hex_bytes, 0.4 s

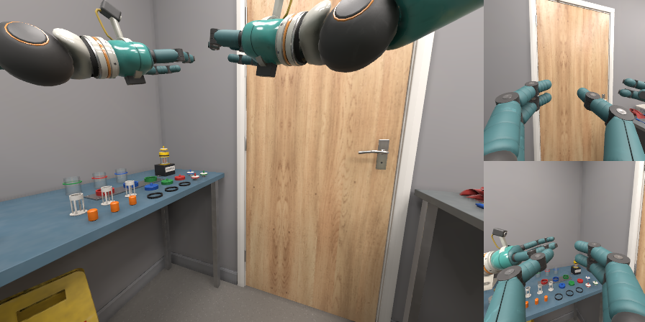R -33 -177 360, -67 -28 68, 73 -7 68, 32, tips 0 -25 145, 12 24 146, -12 24 147. L -146 -179 418, 56 -31 77, 82 6 -57, 39, tips 0 29 146, 12 -27 146, -12 -28 147. Base. Camera 240, 0 14 99, 100 0 0

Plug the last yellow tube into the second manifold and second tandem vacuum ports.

800800800800800800BFA800800800800800800800800800800800800800800800B14800800800800800800800800800D865B36B6
